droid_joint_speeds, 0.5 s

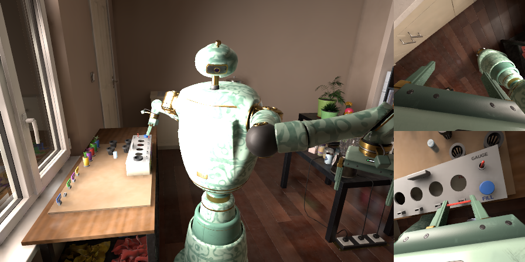R joints -52 25 99 56 107 -103 -23, -180 -717 160, 32 -18 -93, -71 -69 -11, 49. L joints 104 13 73 113 33 127 7, 212 580 392, 0 0 -100, 0 -100 0, 110. Torso joints 322. Base. Camera 951 556 772, -76 -56 -33, -60 80 1

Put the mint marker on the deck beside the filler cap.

[0.00, 0.09, -0.04, -0.13, -0.01, -0.02, -0.01, 0.60, 0.00, 0.00, 0.00, 0.00, 0.00, 0.00, 0.00, 0.00, 0.000, 0.000, 0.000, 0.000]
